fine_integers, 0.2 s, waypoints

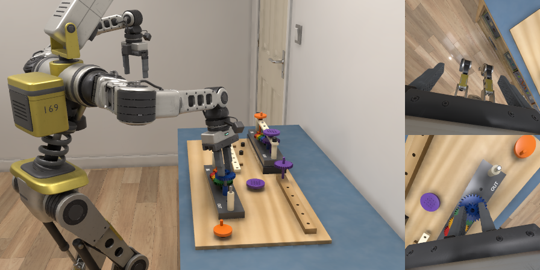R 230 -504 113, 2 -18 -98, -99 -11 0, 25. L 387 116 290, 0 0 -100, 0 -100 0, 110. Base. Camera -598 -1260 610, 66 67 -33, 71 -70 -1
23025,-50377,11335,22441,-20165,1997,2524,38675,11559,29036,31413,25,13,11000,0,0,0

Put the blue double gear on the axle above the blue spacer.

23038,-50378,11087,22445,-20161,2012,27,38679,11561,29032,31413,27,11,11000,-1,-4,3
